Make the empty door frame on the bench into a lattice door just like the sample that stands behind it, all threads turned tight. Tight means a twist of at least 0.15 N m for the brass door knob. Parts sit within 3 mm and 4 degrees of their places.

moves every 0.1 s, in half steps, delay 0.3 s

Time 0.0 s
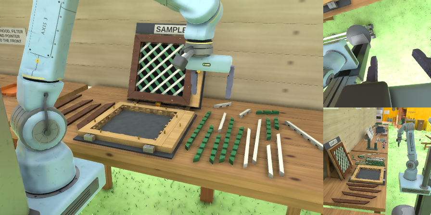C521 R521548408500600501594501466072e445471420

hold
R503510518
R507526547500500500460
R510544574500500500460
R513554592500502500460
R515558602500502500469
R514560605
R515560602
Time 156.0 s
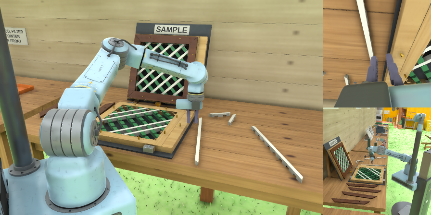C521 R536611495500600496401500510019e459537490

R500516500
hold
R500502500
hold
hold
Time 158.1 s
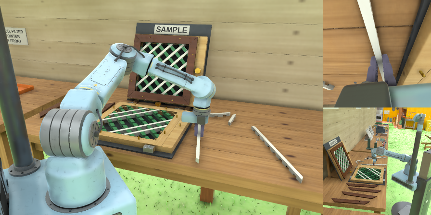C521 R538617491500600500401500513011e460540490

R438488524500444500500e449466491
R440496523498444501500e453474492
R439498526498442501500e457472490
R438500524500444500500e458472488
R438500524500444500500
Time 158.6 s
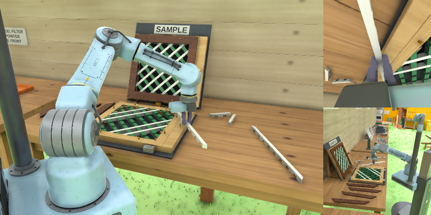C521 R524610496500600500405500469011e450529488

R438500524498444501500
R439498526500444500500
R440500523500444500500
R440500523500444500500
R438500524500444500500e468480485
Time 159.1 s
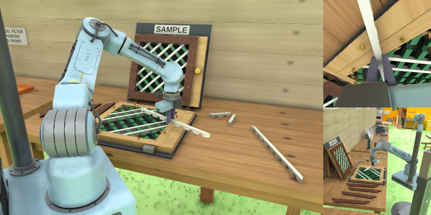C521 R508610503500600500434500425011e439521484

R438500524498444501500e468484485
R438500524498444501500e473482483
R440500523500444500500e475480482
R438500524500444500500e476482484
R440500523500444500500e479484485
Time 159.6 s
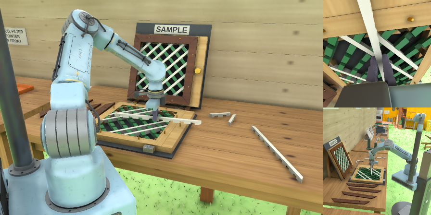C521 R491611509500600499481500402011e430515480

R445502523500448500500e481488486
R450504519500454500500e487490490
R465512515501468502500e492500497
R482520508501484502500e498508505
R494518502500494500500
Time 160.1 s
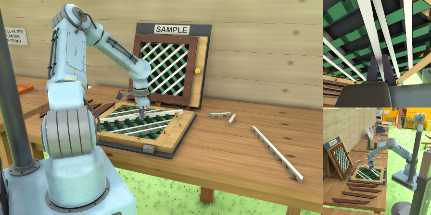C521 R476611515501600500532500405011e424511476

R498508501
hold
R500502500
hold
hold
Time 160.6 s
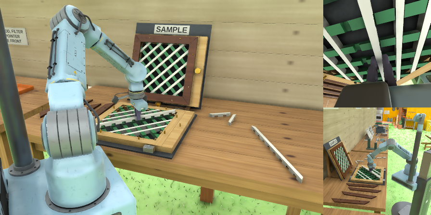C521 R472614517500600500543500410011e423512476

hold
R500504500
R501510502
R501512502
R500512500
R499510498
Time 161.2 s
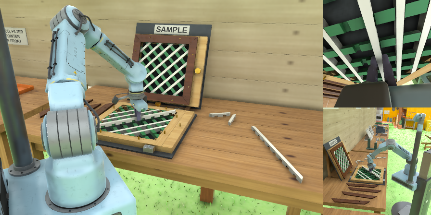C521 R472615517500600500543500410011e423512477

R501510497
R502510499
R502512499
R500512500
R500512500
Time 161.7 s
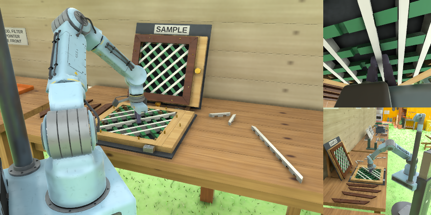C521 R472618517500600500543500410011e424514477

R500508500
hold
hold
R500502500500500500510
R500502500500500500508
hold
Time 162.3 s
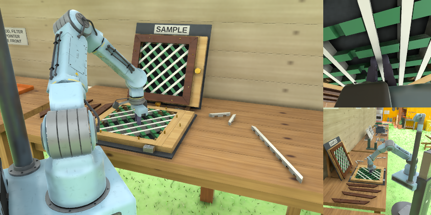C521 R472621517500600500543500410011e424515479

hold
R500500500
R499498503
R497488503
R497474503
R508462499500498500500
R525456492500494500500
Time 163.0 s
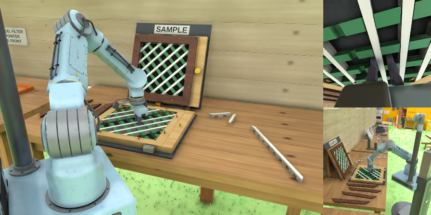C521 R472621517500600500543500410019e424515479

R554464479500486500500
R590482466500476500500e570478496
R613496459500470500500e591486500
R618500456500468500500e598490500
R618498456500468500500e600494494
